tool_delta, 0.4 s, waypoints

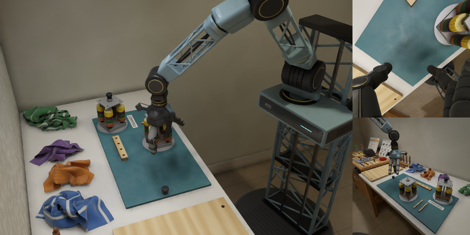R -62 930 1253, 1 100 4, 46 -4 89, 85, tips 0 -58 176, 30 122 159, 0 50 178, -30 125 156. Camera 1104, 0 55 84, 100 0 0

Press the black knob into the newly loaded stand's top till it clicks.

R448423512500500467471t500514500i500503498m500481500r500499500
